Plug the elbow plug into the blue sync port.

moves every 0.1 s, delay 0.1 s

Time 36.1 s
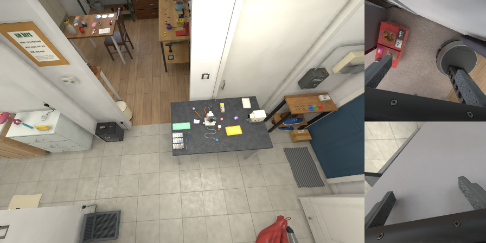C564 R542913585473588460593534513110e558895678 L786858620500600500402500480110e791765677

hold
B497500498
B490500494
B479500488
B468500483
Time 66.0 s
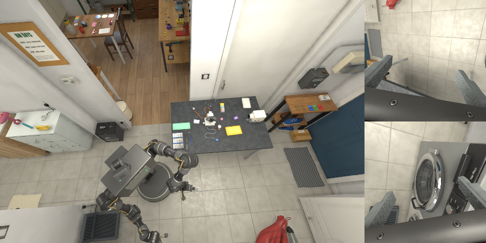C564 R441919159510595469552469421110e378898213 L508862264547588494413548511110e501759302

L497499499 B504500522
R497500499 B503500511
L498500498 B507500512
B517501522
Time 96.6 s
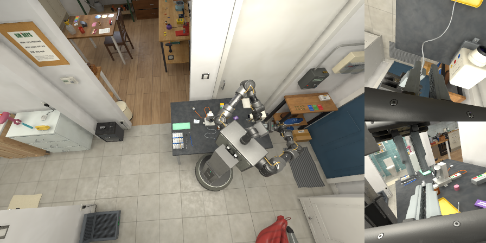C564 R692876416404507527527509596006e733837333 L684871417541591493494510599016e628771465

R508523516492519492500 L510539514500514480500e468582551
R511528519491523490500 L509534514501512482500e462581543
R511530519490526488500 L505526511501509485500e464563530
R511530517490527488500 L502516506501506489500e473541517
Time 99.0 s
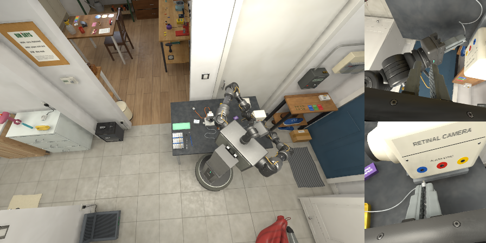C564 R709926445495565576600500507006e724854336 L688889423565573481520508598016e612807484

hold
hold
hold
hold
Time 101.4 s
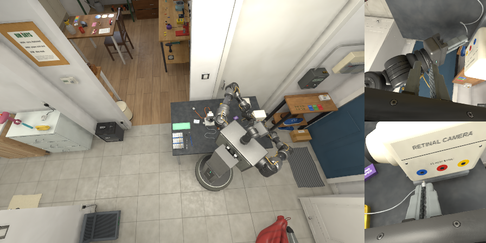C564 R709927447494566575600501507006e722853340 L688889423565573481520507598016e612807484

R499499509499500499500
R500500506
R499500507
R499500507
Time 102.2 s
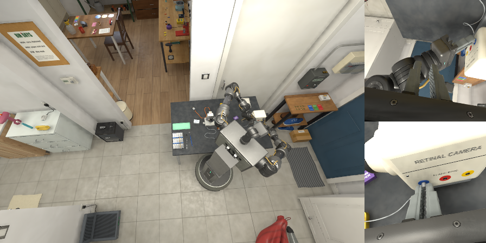C564 R709927451495567574600500507006e720853344 L688889423565573481520507598016e612807484

hold
R500500501
hold
hold
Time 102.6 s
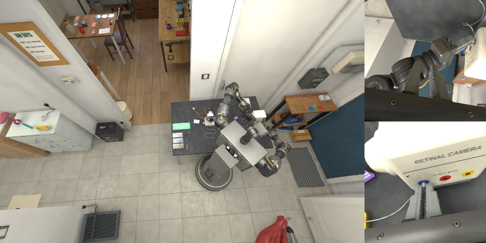C564 R709927451495567574600500507006e720853343 L688889423565573481520507598016e612807484

R500500501500500500513
hold
hold
hold
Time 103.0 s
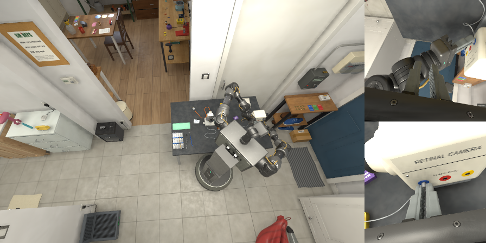C564 R709927451495567574600500507017e720853344 L688889423566573481520507598016e612807484

hold
hold
hold
hold
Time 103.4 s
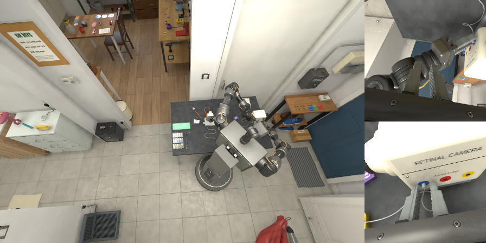C564 R709927451495567574600500507019e720853344 L688889423566573481520507598016e612807484

R500497496
R500493490
R502488482e517491483
R502485474e521489477
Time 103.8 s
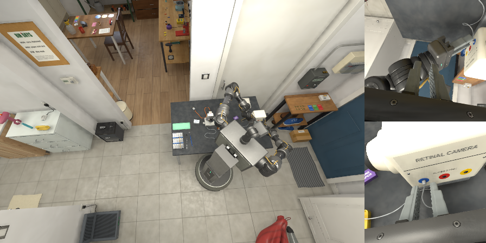C564 R709924448495567574600500507019e724851340 L688889423566573481520508598016e612807484

R502486473e520490475
R502489478
R501494486
hold
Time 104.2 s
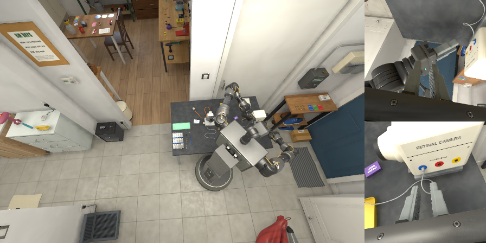C564 R710919438495567574600500506019e730848331 L688889423565573481520507598016e612807484

R499500499
hold
hold
hold
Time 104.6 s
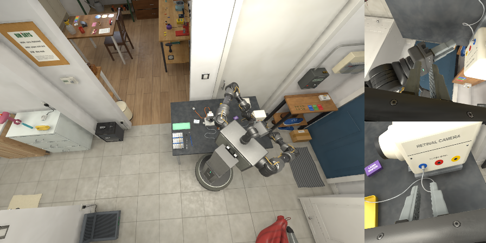C564 R710919438495567574600500507019e730848331 L688889423565573481520508598016e612807484

hold
hold
hold
hold
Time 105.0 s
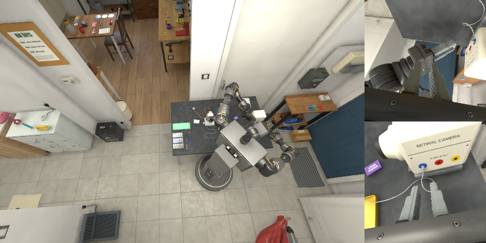C564 R710919438495567574600500507019e730848331 L688889423565573481520508598016e612807484

hold
hold
hold
hold
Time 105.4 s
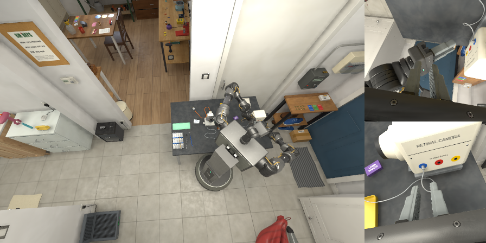C564 R710919438495567574600500507019e730848331 L688889423565573481520507598016e612807484

done
